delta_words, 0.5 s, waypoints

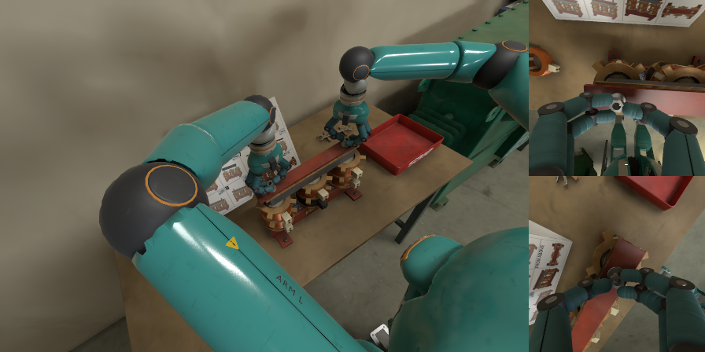R 161 518 519, 1 100 2, 88 0 -47, 8, tips 0 -15 129, 12 13 131, -12 7 130. L -64 518 385, -1 100 -2, 85 2 52, 9, tips 0 15 129, 12 -13 130, -12 -8 130. Base. Camera 755, -12 77 63, 99 16 0

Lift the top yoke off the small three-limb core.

R left 25 up 7 near 15 cw 25 tipleft 1 close 8t500504498i500496498m500498498 L right 11 up 8 away 7 cw 34 close 9t500497498i500504497m500501499 B500500500
